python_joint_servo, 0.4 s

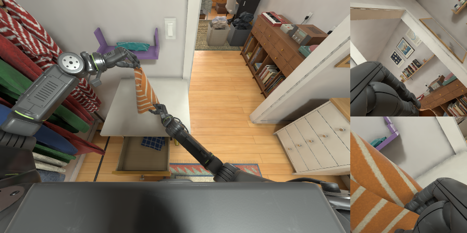R joints 12 3 -46 90 -20 -25 118, 514 134 1002, 31 92 -24, 93 -35 -10, 12, tips 13 25 104, 18 49 105, 4 49 105, -11 48 103, -23 50 92. L joints 45 57 -37 105 119 -36 -46, 551 155 1241, 35 -61 -71, -35 61 -71, 0, tips 10 -35 106, 18 -40 105, 4 -42 108, -11 -38 103, -23 -40 92. Torso joints 868. Base. Head 0 57. Camera 123 3 1529, 54 0 -84, 0 -100 0
right.servo_j([0.217, 0.049, -0.794, 1.574, -0.350, -0.435, 2.062])
right.gripper.move(0.012)
right.move_thumb(0.013, 0.025, 0.104)
right.move_index(0.018, 0.049, 0.105)
right.move_middle(0.004, 0.049, 0.105)
right.move_ring(-0.011, 0.048, 0.103)
right.move_little(-0.023, 0.050, 0.092)
left.servo_j([0.784, 1.002, -0.644, 1.830, 2.075, -0.635, -0.804])
left.gripper.move(0.000)
left.move_thumb(0.010, -0.035, 0.106)
left.move_index(0.018, -0.040, 0.105)
left.move_middle(0.004, -0.042, 0.108)
left.move_ring(-0.011, -0.038, 0.103)
left.move_little(-0.023, -0.040, 0.092)
torso.move(0.868)
base.move(0.000, 0.000, 0.000)
head.move(0.001, 1.000)

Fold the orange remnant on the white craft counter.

right.servo_j([0.248, 0.085, -0.818, 1.568, -0.306, -0.408, 2.052])
right.gripper.move(0.000)
right.move_thumb(0.013, 0.031, 0.104)
right.move_index(0.018, 0.042, 0.105)
right.move_middle(0.004, 0.043, 0.105)
right.move_ring(-0.011, 0.042, 0.102)
right.move_little(-0.023, 0.044, 0.092)
left.servo_j([0.783, 1.002, -0.643, 1.830, 2.076, -0.636, -0.805])
left.move_thumb(0.014, -0.052, 0.100)
left.move_index(0.017, -0.032, 0.102)
left.move_middle(0.004, -0.034, 0.104)
left.move_ring(-0.011, -0.039, 0.103)
left.move_little(-0.024, -0.040, 0.092)
